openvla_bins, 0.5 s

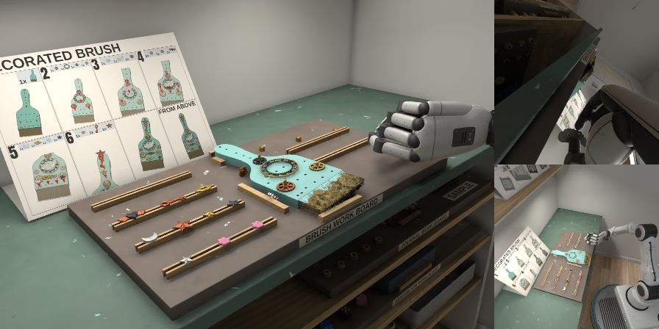R 262 -69 905, -64 -25 73, -77 29 -57, 8, tips 24 45 155, 25 86 157, 9 64 89, -14 61 79, -31 60 72. Base. Camera 1205, -4 -91 -41

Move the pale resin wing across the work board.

129 142 135 128 128 128 0 128 128 128 128 128 128 128 128 128 128 128 128 128 128 128 128 128 128
